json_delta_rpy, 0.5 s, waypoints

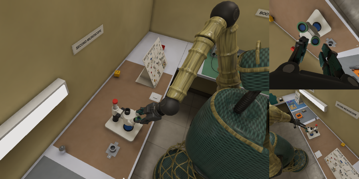R 460 211 269, 55 1 -83, -46 84 -30, 45. Base. Camera 265 689 1020, 32 -61 -72, -84 -53 7

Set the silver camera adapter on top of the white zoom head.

{"arm": {"position": {"x": -7.2, "y": 0.2, "z": 10.0}, "rotation": {"roll": 0.6, "pitch": -0.1, "yaw": 0.1}}}
